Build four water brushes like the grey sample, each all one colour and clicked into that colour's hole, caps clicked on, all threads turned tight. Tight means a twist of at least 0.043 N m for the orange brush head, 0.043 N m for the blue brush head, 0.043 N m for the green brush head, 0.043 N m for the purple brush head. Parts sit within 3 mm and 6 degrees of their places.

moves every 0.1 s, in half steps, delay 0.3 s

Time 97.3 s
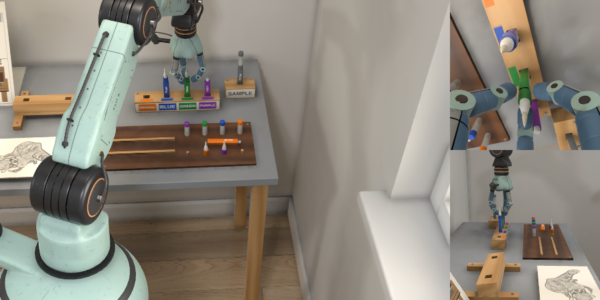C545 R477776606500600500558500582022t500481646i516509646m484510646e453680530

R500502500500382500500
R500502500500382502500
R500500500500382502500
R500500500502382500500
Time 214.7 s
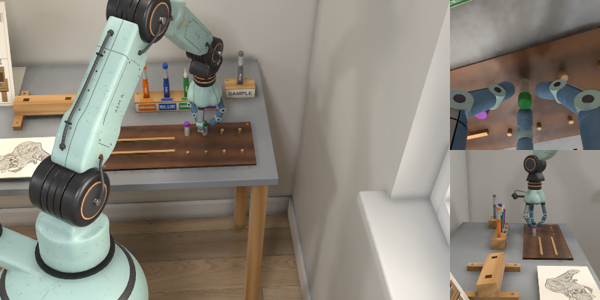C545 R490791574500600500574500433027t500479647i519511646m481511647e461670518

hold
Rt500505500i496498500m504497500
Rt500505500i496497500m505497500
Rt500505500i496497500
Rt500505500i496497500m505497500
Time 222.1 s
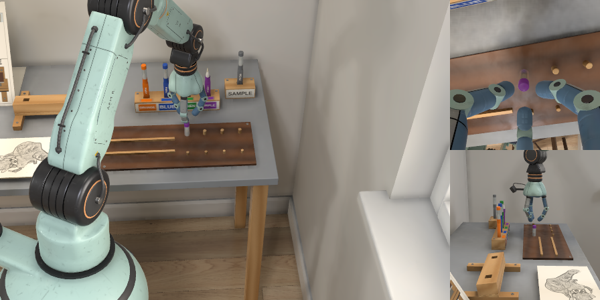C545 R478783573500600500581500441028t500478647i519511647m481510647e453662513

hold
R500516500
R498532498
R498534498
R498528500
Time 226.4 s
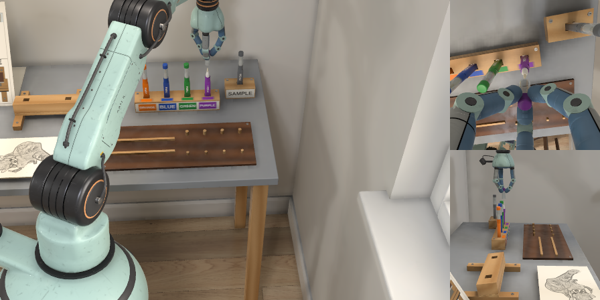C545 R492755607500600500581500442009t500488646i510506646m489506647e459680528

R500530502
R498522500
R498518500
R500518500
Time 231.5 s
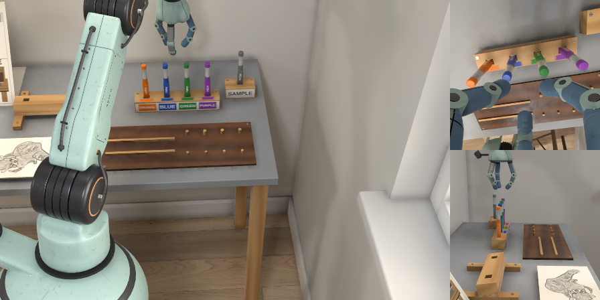C545 R469748606500600500581500442037t500474646i523513646m477513647e448669523

hold
hold
hold
hold
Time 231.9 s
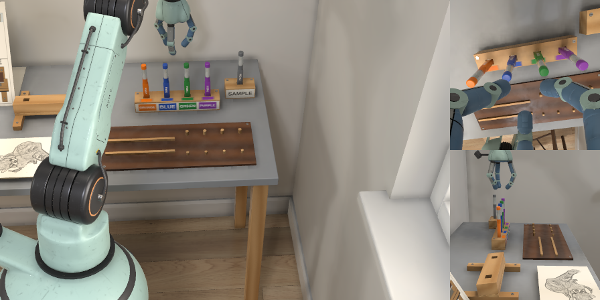C545 R469748606500600500581500442037t500474646i523513646m477513647e448669523

done
